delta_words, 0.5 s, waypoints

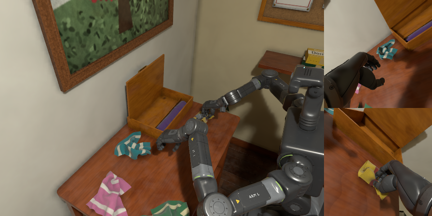R 271 945 1107, -11 99 6, -88 -12 46, 1, tips 16 37 124, 22 55 126, 3 52 126, -12 48 122, -27 49 109. L 34 820 746, -8 100 4, 88 9 -47, 37, tips 15 -21 124, 21 -73 125, 4 -73 125, -13 -73 122, -27 -75 109. Camera 982, 0 62 78, 100 0 0

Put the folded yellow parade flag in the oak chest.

R right 27 down 22 near 14 tipnear 2 tipright 4 close 1t502521492i498488495m501492496r500499500l499501500 L right 0 close 1t500500500i500500500m500500500r500500500l500500500
